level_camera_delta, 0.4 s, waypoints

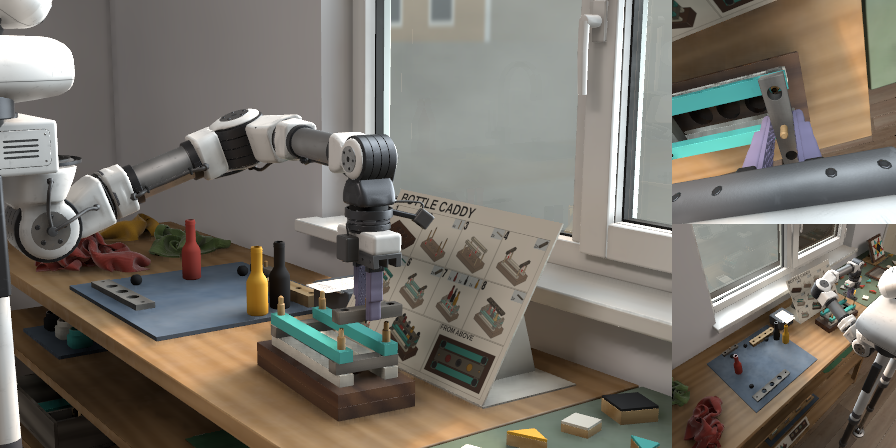R 45 388 1420, -1 100 0, 46 0 -89, 22. Base. Camera 538, 0 18 98, 100 0 0

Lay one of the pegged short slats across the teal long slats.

R494522500500499499478 B500500500
